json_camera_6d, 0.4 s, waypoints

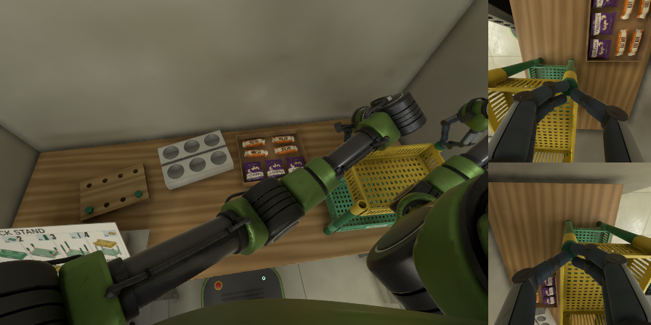R 655 -71 715, 1 53 85, 23 82 -52, 1, tips 0 -8 142, 12 10 144, -12 10 144. L 326 -42 698, -1 54 84, -4 -84 54, 2, tips 0 9 142, 12 -10 145, -12 -11 144. Base. Camera 931, 0 -50 -86
{"right": {"position": [0.655, -0.071, 0.715], "rotation": [0.972, -0.203, 0.117, 0.234, 0.824, -0.516], "gripper": 0.001, "thumb": [0.000, -0.008, 0.142], "index": [0.012, 0.010, 0.144], "middle": [-0.012, 0.010, 0.144]}, "left": {"position": [0.326, -0.042, 0.698], "rotation": [-0.999, 0.024, -0.030, -0.036, -0.843, 0.536], "gripper": 0.002, "thumb": [0.000, 0.009, 0.142], "index": [0.012, -0.010, 0.145], "middle": [-0.012, -0.011, 0.144]}, "base": [0.000, 0.000, 0.000]}

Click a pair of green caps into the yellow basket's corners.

{"right": {"position": [0.655, -0.064, 0.726], "rotation": [0.972, -0.203, 0.117, 0.234, 0.832, -0.503], "gripper": 0.013, "thumb": [0.000, -0.016, 0.146], "index": [0.012, 0.014, 0.146], "middle": [-0.012, 0.014, 0.147]}, "left": {"position": [0.326, -0.035, 0.709], "rotation": [-0.999, 0.024, -0.030, -0.037, -0.843, 0.536], "gripper": 0.013, "thumb": [0.000, 0.015, 0.145], "index": [0.012, -0.015, 0.146], "middle": [-0.012, -0.015, 0.146]}, "base": [0.000, 0.000, 0.000]}
